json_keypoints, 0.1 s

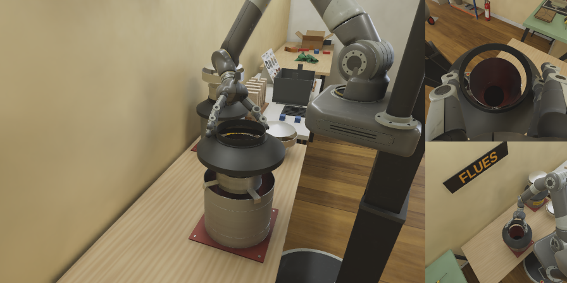R 359 193 413, -57 55 -61, 70 71 0, 149, tips 0 -88 177, 30 100 174, 0 85 179, -30 100 174. Camera -60 932 809, 51 -72 -47, -82 -58 0
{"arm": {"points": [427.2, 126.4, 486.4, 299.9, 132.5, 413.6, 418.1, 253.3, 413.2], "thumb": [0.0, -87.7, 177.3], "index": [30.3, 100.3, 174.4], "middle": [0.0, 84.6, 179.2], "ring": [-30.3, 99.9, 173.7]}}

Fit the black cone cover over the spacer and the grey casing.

{"arm": {"points": [426.1, 126.2, 475.0, 304.6, 138.4, 401.1, 413.7, 247.7, 401.3], "thumb": [0.0, -45.7, 184.2], "middle": [0.0, 15.8, 180.1], "ring": [-30.3, 94.4, 176.4]}}
